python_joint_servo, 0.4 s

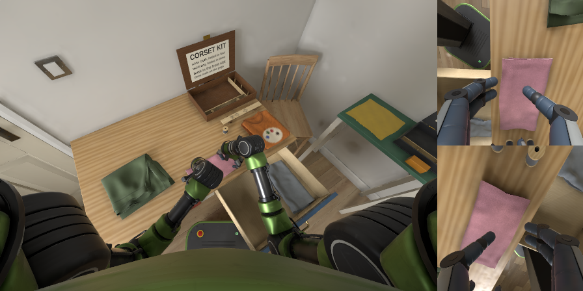R joints -18 -5 119 26 -81 139, 438 -51 905, 4 1 -100, -47 -88 -3, 48, tips 0 -34 146, 12 32 146, -12 32 146. L joints -42 -13 126 -40 -96 -118, 355 73 904, 3 2 -100, 86 51 3, 42, tips 0 30 146, 12 -29 147, -12 -29 147. Torso joints 658. Base. Head 0 60. Camera 98 0 1647, 50 0 -87, 0 -100 0
right.servo_j([-0.323, -0.091, 2.076, 0.460, -1.415, 2.435])
right.gripper.move(0.048)
right.move_thumb(0.000, -0.034, 0.146)
right.move_index(0.012, 0.032, 0.146)
right.move_middle(-0.012, 0.032, 0.146)
left.servo_j([-0.737, -0.232, 2.203, -0.699, -1.682, -2.059])
left.gripper.move(0.042)
left.move_thumb(0.000, 0.030, 0.146)
left.move_index(0.012, -0.029, 0.147)
left.move_middle(-0.012, -0.029, 0.147)
torso.move(0.658)
base.move(0.000, 0.000, 0.000)
head.move(-0.001, 1.048)

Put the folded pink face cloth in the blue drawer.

right.servo_j([-0.396, 0.074, 1.860, 0.387, -1.430, 2.483])
right.move_thumb(0.000, -0.033, 0.145)
right.move_index(0.012, 0.033, 0.146)
left.servo_j([-0.508, -0.157, 2.103, -0.508, -1.549, -2.283])
head.move(0.001, 1.047)
